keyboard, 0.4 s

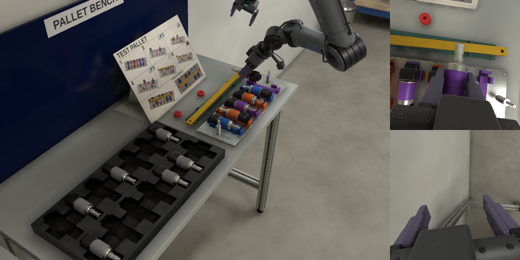R 231 799 1887, -17 90 39, 87 33 -37, 94. L 204 827 1410, -41 86 30, 59 0 81, 38. Base. Camera 948, 0 63 78, 100 0 0

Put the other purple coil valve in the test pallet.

L> d75 f28 w45 q2 x10
